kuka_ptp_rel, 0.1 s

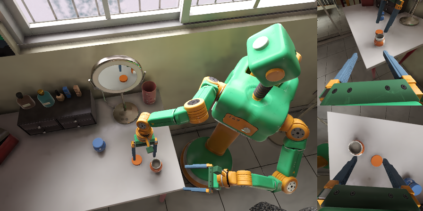R joints 119 -10 128 93 77 62 -119, 422 -288 75, 25 13 -96, 70 -71 9, 80. L joints 39 24 -49 111 -126 56 -5, 403 -78 94, 36 -78 -52, -91 -42 1, 80. Torso joints 669. Camera 652 -88 987, -46 -27 -85, -55 84 3

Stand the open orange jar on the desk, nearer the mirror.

R: PTP_REL {A1 1.75, A2 -1.31, A3 1.17, A4 4.93, A5 3.42, A6 -1.30, A7 -0.97}
